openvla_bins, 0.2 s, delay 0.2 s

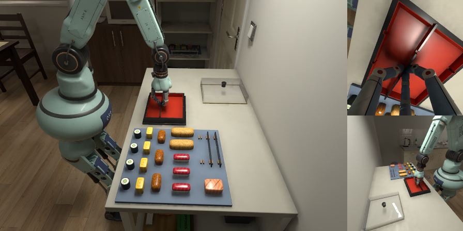R -55 -60 1049, 0 79 61, 100 2 -3, 2, tips 0 -11 147, 6 5 146, -6 5 146. Base. Camera 641, 0 -79 -62

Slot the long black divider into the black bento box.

128 130 130 128 128 128 0 128 128 128 128 128 128 128 128 128 128 128 128
